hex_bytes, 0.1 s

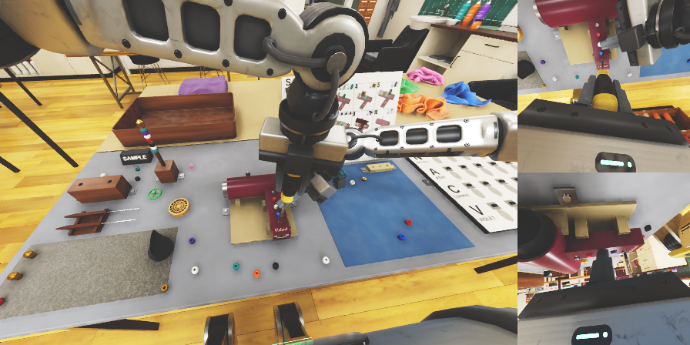R 63 382 248, -66 70 -27, 38 1 -92, 0. L 58 248 198, -1 100 1, 98 1 -22, 29. Base. Head -8 47. Camera 456, 0 73 68, 100 0 0

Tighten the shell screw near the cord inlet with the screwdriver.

800800800800800800FFF7EA7FA800803802A7FD29800800800800800
